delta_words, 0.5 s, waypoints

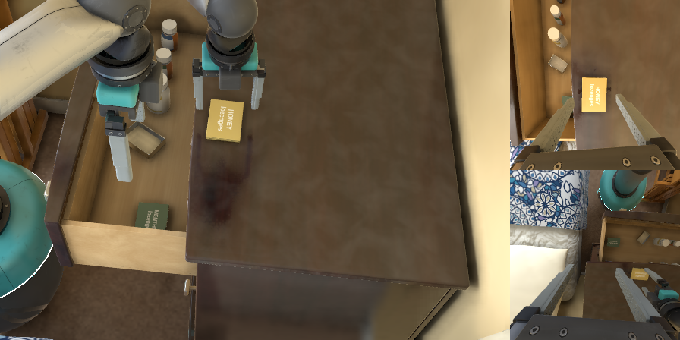R -96 662 473, 0 100 0, 7 0 100, 80. L 27 842 693, 2 99 13, 100 -3 5, 80. Camera 1112, 7 83 55, 100 -9 0

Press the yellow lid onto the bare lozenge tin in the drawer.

L left 3 up 1 tipaway 2 cw 7 tipleft 2
